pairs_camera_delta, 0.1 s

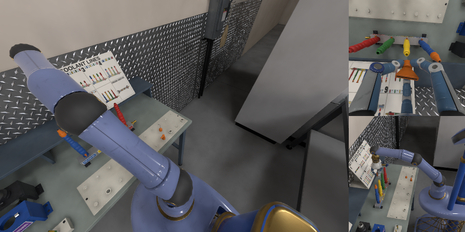R -452 -13 582, 0 68 74, -91 30 -28, 16, tips 0 -15 145, 14 8 145, -14 8 145. Base. Camera 729, 0 -67 -74

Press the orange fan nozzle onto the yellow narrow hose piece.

position x=+0 y=+16 z=+17 rotation rx=+0.0 ry=-2.6 rz=-4.9 grip=-2 thumb thumb_x=+0 thumb_y=+24 thumb_z=-15 index index_x=-29 index_y=-19 index_z=-23 middle middle_x=+30 middle_y=-16 middle_z=-22 | base forward=+0 left=+0 turn_left=+0.0
